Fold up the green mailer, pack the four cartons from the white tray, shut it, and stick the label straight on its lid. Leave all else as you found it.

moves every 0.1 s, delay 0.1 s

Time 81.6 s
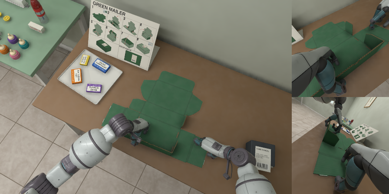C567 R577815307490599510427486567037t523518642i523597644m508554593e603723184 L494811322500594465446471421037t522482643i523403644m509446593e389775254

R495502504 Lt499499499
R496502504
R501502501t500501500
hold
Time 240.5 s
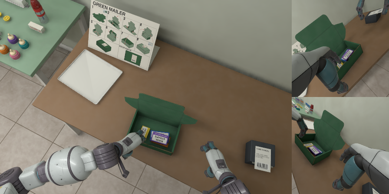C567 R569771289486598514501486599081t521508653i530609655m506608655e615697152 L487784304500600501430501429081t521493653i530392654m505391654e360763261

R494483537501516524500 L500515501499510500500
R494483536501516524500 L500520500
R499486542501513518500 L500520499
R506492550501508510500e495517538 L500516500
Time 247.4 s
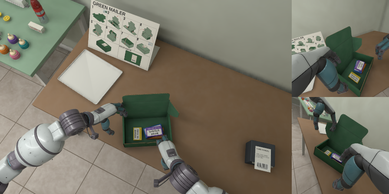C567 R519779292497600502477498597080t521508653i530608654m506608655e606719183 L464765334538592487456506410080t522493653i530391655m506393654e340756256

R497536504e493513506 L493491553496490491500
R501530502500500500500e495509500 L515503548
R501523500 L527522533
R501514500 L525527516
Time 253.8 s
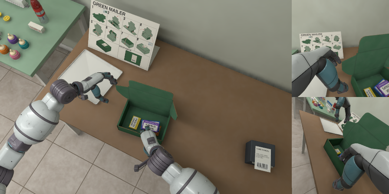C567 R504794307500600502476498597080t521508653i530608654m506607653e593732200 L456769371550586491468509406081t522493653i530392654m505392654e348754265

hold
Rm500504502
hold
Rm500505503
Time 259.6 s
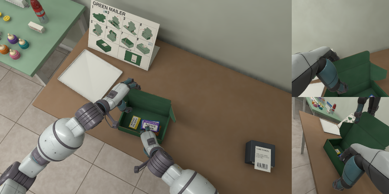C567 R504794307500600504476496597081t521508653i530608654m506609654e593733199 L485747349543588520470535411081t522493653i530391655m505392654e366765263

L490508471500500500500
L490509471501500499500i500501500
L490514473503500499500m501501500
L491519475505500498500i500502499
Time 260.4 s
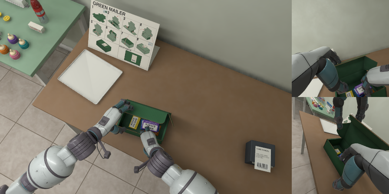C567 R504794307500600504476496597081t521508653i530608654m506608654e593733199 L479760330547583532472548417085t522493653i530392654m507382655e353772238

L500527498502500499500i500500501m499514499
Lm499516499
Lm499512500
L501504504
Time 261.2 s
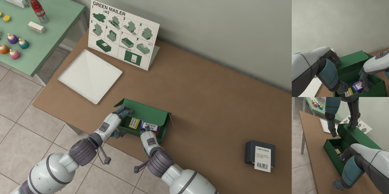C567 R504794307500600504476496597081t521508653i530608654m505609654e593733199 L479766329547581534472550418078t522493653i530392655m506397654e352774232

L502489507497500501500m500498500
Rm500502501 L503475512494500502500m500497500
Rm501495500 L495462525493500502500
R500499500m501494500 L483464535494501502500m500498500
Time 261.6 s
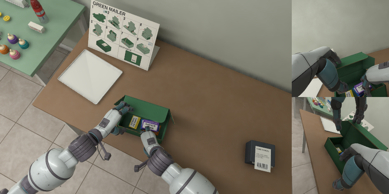C567 R505796307500600501476499597084t521508653i530607655m505618656e593733200 L479759332546583530472546416079t522493653i530392655m506394654e353773237

R500488500498499500500i500502500m501493499 L476475535499507500500m499498500
R501475501497498500500m501491499 L477488526505514497500
R506466503500496503500i500504500m501491498 L479499516509520495500
R513466503505493505500m501490498 L481504510511524494500
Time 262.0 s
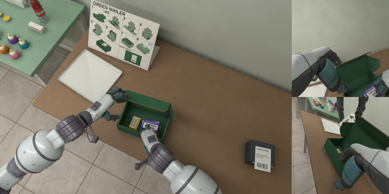C567 R505788308499600499473501596081t521507653i530605655m505614655e595728202 L470750344552582525459549423081t522493653i530392655m505392654e338757253

R516474501507493506500i499506500m501490498 L485506507510520494500m501500500e453453511
R513484501506494505500i499507500 L490504505506512495500i500500499e473471506
R509493500505496504500i499508500m501491499 L496506502503507497500e486483505
R508494501505496504500i499508499m501493499 L497504502503506498500e487479509
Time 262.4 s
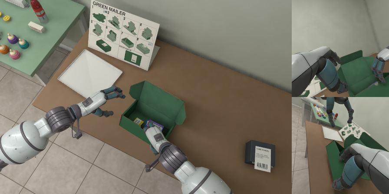C567 R510780309492599507465491593080t521507653i529610655m506604654e600723196 L466751346561577522448559439081t522493653i530392654m506391654e325743256

R507494501504496504500i500500499m500502501 L497503502503506498500e486475512
R507494501504496503500i500497500m500505501 L497502502502506498500
R507495501504497503500e507492491 L496504502502506498500
R508493501504497503500 L498501501503507498500e488461519
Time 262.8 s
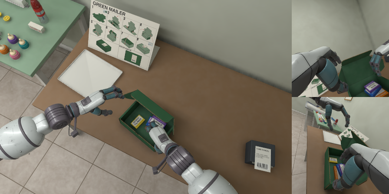C567 R512777310488599512461485591081t521507653i529610654m506607654e602721192 L465752347564575520444562445081t522493653i530392654m506391654e320735260

R509494501504496503500 L498502501503507499500
R507495500504496504500 L496504504502505499500
R507495501504496504500 L492506507501503500500e495483508
R507494501504497503500 L494505504501504500500e500505498
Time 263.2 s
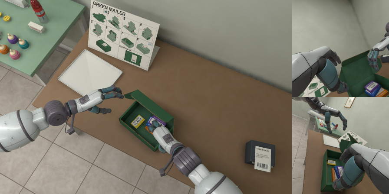C567 R515774311482597517457477587081t521507653i529609655m506608654e605717188 L463752348566573517441565452081t522493653i530392654m506391654e316718268

R506495502504497502500 L497502502502505499500e504518492
R506494501504497503500 L498500501503505498500
R507495501504497503500 L497501501503505498500i500500501
R507496501503496503500 L496503502502505499500
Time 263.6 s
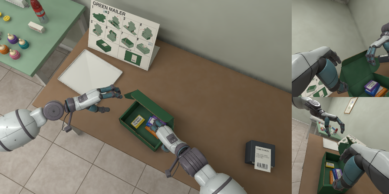C567 R517771311479595522455471584081t521507653i529609655m506608654e607715186 L462752348569571515439568458081t522493653i530392654m506391654e317724265

R506496502504496503500e506488498 L497502502502505499500
R506494502504497503500e506485499 L496502503503505499500
R507496501503497503500 L496503503503505498500
R507494501504496503500 L497502502502505498500
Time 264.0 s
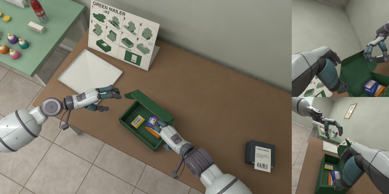C567 R520769312473593526452464580081t521507653i529609655m506608654e609709185 L461753349571569513438571466081t522493653i530391655m506391654e321735260

R508495502504496503500 L497503502502505499500
R511494504506495504500e502499494 L495503503504507499500
R514492506507494505500e498511490 L494504505505510498500
R516494507508493506500m499501500e493526486 L493504505505511497500
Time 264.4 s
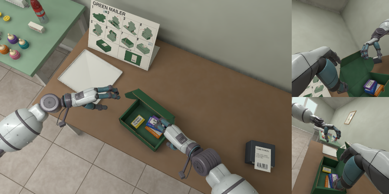C567 R524766314467589531448456573081t521507653i529609655m506608654e610708182 L459754350574567509436573476081t522493653i530391655m506391654e326742259

R516492508508493506500 L494503505505511497500
R518492508510492507500 L495503507505511497500
R523489510512489509500 L497505512506513497500
R528488513515487511500 L500506517507514497500
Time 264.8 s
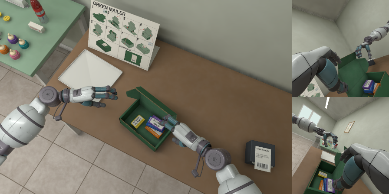C567 R531762317455581537445442560081t521507653i529609655m506608654e605723177 L457755353578563502437578493081t522493653i530391655m506391654e334748261

R531487520516487511500 L514508525505511498500
R529490528515487511500e472535531 L532510531e544503533
R516496539510491508500e473523547 L533508525
R499504549e475513554 L518504513
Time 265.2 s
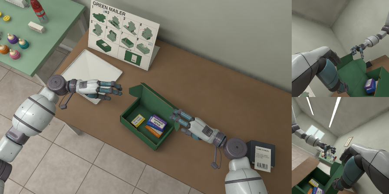C567 R540757326438566543446425539081t521507653i529609655m506608654e597735183 L464757362579561497439579502081t522493653i530391655m506391654e347750270

R489505540e481506542
R490503519500500499500e491501521
R496501503
hold
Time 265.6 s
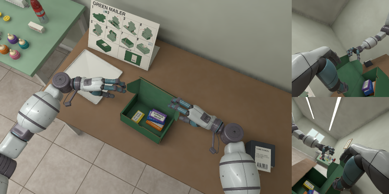C567 R538758338436564543447423536081t521507653i529609655m506609654e589739198 L466758363579561497439579502081t522493653i530391655m506391654e351749273

Rm501500500
R501502501
hold
L498500500
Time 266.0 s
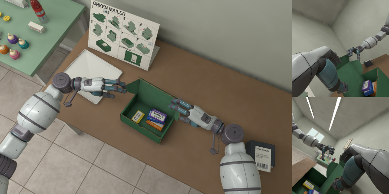C567 R538759338437564543447424536081t521507653i529609655m507609654e589739198 L466758363579562497438579502081t522493653i530391655m506391654e351749273

L498500499
Rm499500500
R500500500
hold
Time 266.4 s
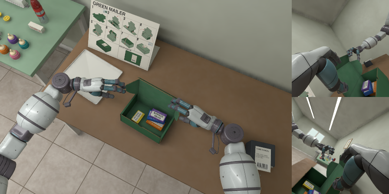C567 R538758338437564543447424536081t521507653i529609655m506609654e589739198 L466758363579562497438579502081t522493653i530391655m506391654e350749273

L500500500
R500500498
R500500492
R499500487
R499500484
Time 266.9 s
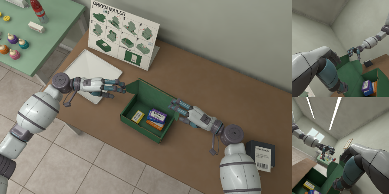C567 R538758336437565543447424536081t521507653i529609655m506609654e589739197 L466758363579562497438579502081t522493653i530391655m506391654e350749273

R500500483m500499500
R504499483
R506499482
R507498482e509495483
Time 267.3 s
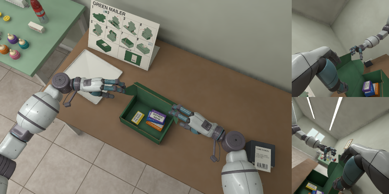C567 R539758330437565543447424537081t521507653i529609655m506608654e592739190 L466758363579562497438579502081t522493653i530391655m506391654e350749273

R510497482m500501500
R512496482
R513497484
R509498491
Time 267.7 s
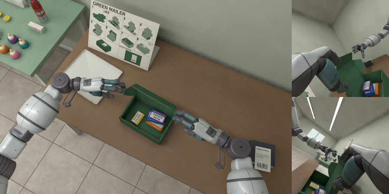C567 R543757322437565543447424537081t521507653i529609655m506608654e595737183 L466758363579562497438579502081t522493653i530391655m506391654e350749273

hold
hold
hold
hold
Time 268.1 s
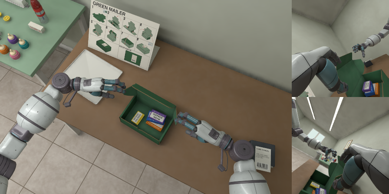C567 R544757321437564543447424536081t521507653i529609655m506608654e596737181 L466758363579562497438579502081t522493653i530391655m506391654e350749273

hold
hold
R499499499
hold
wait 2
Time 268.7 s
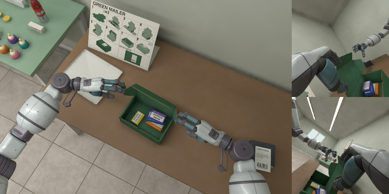C567 R544756321437564543447424536081t521507653i529609655m506608654e596737181 L466758363579562497438579502081t522493653i530391655m506391654e350749273

R501501509500508501500 L505498513500508500500
R502501517501516502500 L511496526500515500500
R503502522502520502500e496509488 L518494534500515500500
R504501523502520502500 L522498532500510501500
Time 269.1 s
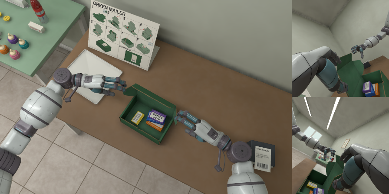C567 R544756324441564549451423541081t521507653i529609655m506609654e595738179 L467757367579561490439579508081t522493653i530392655m506391654e359747280

R499501524502514501500 L526500525500505501500
R493500523501507500500 L527499518
R493501517501503500500 L518501510
L507501505501500501500
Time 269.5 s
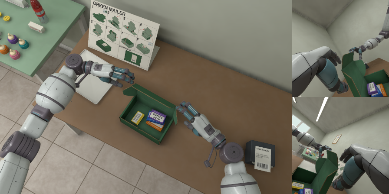C567 R544757334450562560461421548081t521507653i529609655m506609654e593741180 L477756377577561482441579513081t522493653i530392655m506391654e377740293

R500500501
hold
hold
hold
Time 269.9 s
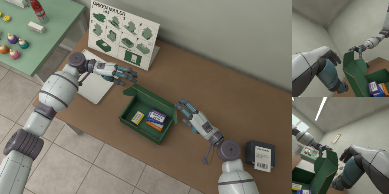C567 R543757336451561561462421548081t521507653i529609655m506609654e592742181 L478756379577562482440579514081t522493653i530392655m506391654e379739294

L501501500
R501501501
L501500499
hold
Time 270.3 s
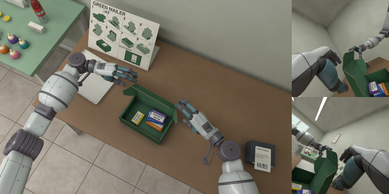C567 R544757336451561561462421548081t521507653i529609655m506609654e592743181 L478757379577562482440579514081t522493653i530392655m506391654e379740294

hold
hold
R489502507 L510503493500499500500e497504497
R478505514 L520506485
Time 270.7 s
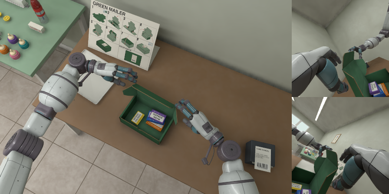C567 R544757336451561561462421548081t521507653i529609655m506609654e592742181 L479756378577562483440579514081t522493653i530392655m506391654e379740294

R470507517500499500500e491505520 L525508479
R470508515 L522508478
R471509510500498500500 L518509477500501500500
R471512503500497500500 L513512476499503500500t500499500
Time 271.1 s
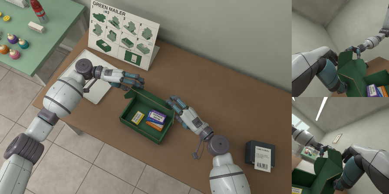C567 R531761342449562560461421548082t521507653i529609655m506609654e587745189 L489760369576562483439578514082t521493653i530392655m506391654e378745289

R477515493500495500500 L503516476499505499500
R481518485500493500500t501501500 L494518476500508499500
R484518479500490500500t501502500e496507493 L488519476500510499500t502498500e495504495
R484516477500489500500e497506494 L486516476500511499500t501496500m500501500
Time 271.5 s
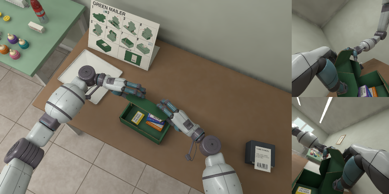C567 R523766338446562556457422545082t521506653i529609655m506609654e585748189 L488765361575562477441578518083t520494653i530390655m506391654e378748286

R486516477500489501500t501503500e497505495 L487518476499511500500t501493500i500505500m500502500
R486520477500489501500e495507496 L487521477500511500500
R487522479500489501500t502503501e493507499 L488523479500511500500i500505500m500502500
R488522482500489500500t502503501e493507501 L490523482500511500500
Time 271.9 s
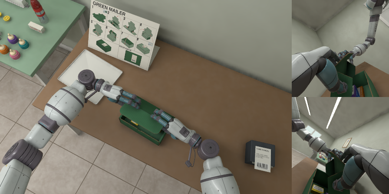C567 R517774328437562547451421537082t521507653i529609655m506609654e583751186 L482773350571561466445579528078t520490653i530390655m506393654e376750285

R492515489e495504502 L494515489m500502500
R496506495500496500500t501503500e498502502 L497507495500504501500t501499500i500503500m500501500
Re500500502 L499501499i500502500
Lt501500500m500499500
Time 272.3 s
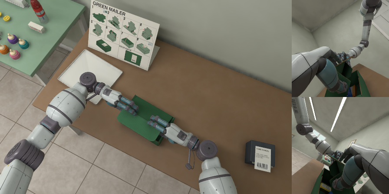C567 R515778324434562543448421533081t522508654i529609655m506609654e582752186 L480777347569562461447579531077t521490653i530390654m506395654e377750285

hold
Rt500502500 Li500502500
R505501498 L495500503t500500501
R513502492 L487498508499499501500
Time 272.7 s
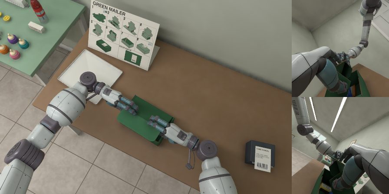C567 R515778324434562542448421534081t522508653i529609655m506609654e582752187 L479777347568562461447579531078t521490653i530390654m506394654e377749285

R515502491 L482490513498494505500
R509501494t499501500 L483479513497486512500
Ri501499500 L489471508496480518500
Rt499500500 L495469503496476520500t500502499m500498500e439482489
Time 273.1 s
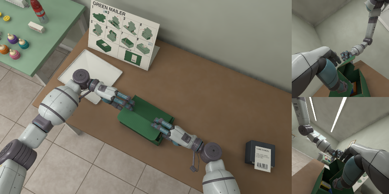C567 R519779322434562543448421534080t522509653i529610655m506609654e583752184 L473771352564570469431570518077t521490654i530392654m506394654e364747283

Rt499499500i501498500 L502470499496475519500e444476492
Rt500499500i500498500 L505471497496475519500
Rt500499500i500498500 L508476495496476518500
Rt500499500 L511484492496477517500
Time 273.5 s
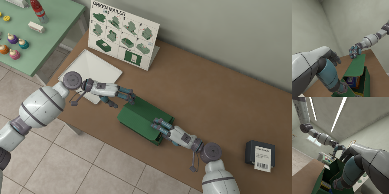C567 R519778322434562543448421534080t521508653i530609654m506609654e583752184 L474761352550585483413548488080t521492653i530392654m506392654e345735283

Ri500497500 L514491489496478516500
L516494488496479516500
L517495487497480516500
Ri500497500 L518497486497480517500
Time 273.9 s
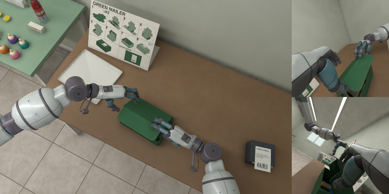C567 R519779322434562543448421534081t521508653i530609654m506609654e583752184 L479759348532594490412526459080t521493653i530392654m506392654e340722288

L519498486496479518500
L523501484496477519500
Ri500496500 L527506480496476520500
L531511475496476521500
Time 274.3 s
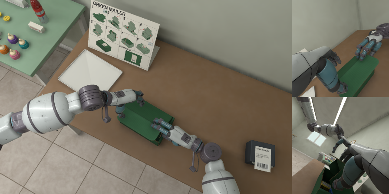C567 R519779322434562543448421534081t521508653i530609654m506609654e583752184 L486761342511599491426502432080t521493653i530392654m506392654e352722295

L533514471496476521500
Ri500497501 L526519477502482513500
L513523488510491502500
L501519496511498496500
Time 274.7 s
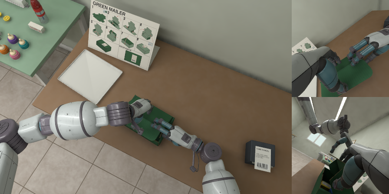C567 R519779322434562543448421534081t521508653i530609655m506609654e583752184 L496767334497600494447494416080t521493653i530392654m506392654e369728298

Ri499496500 L498510498507500496500
L499502500
Ri500499500
Ri500502500 Lt500500501
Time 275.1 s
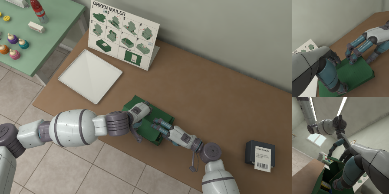C567 R519779322434562543448421534080t521507653i530606655m506609654e583752184 L495770334501600500447501415080t521493653i530392654m506392654e367730296

Ri500502500
Ri500502499 Lt501499501
R499499500
L500500499
